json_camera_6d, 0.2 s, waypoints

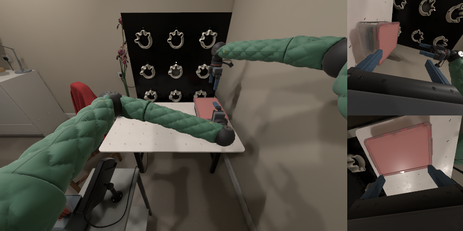R 269 -213 857, 1 80 60, 2 60 -80, 110. L 222 -12 704, 7 -46 89, 1 -89 -46, 110. Base. Head 2 36. Camera 643, 0 -80 -60
{"right": {"position": [0.269, -0.213, 0.857], "rotation": [1.000, -0.014, 0.009, 0.015, 0.601, -0.799], "gripper": 0.110}, "left": {"position": [0.222, -0.012, 0.704], "rotation": [-0.997, -0.043, 0.059, 0.011, -0.889, -0.459], "gripper": 0.110}, "base": [0.000, 0.000, 0.000], "head": [0.035, 0.630]}

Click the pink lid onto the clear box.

{"done": true}
